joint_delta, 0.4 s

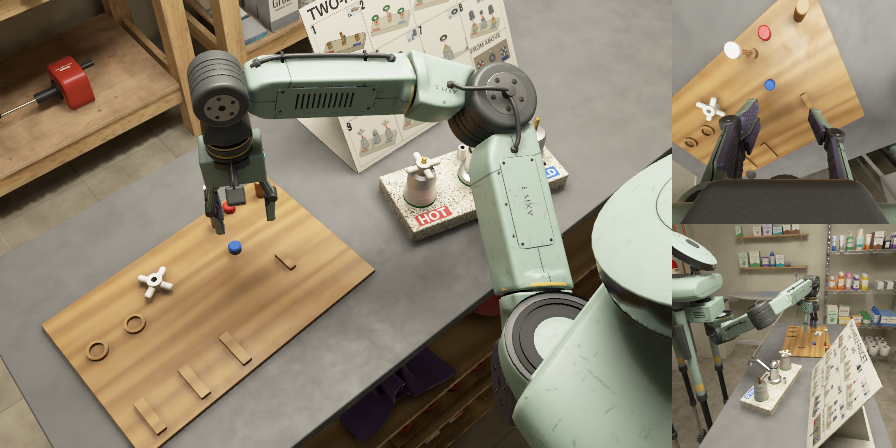R joints 46 115 -75 95 117 -102 95, 700 58 125, -1 -1 -100, -64 -77 1, 64. Torso joints 580. Base. Camera 172 435 943, 40 -44 -80, -75 -66 -1

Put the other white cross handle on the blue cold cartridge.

R348470437402448521424500 B500500500
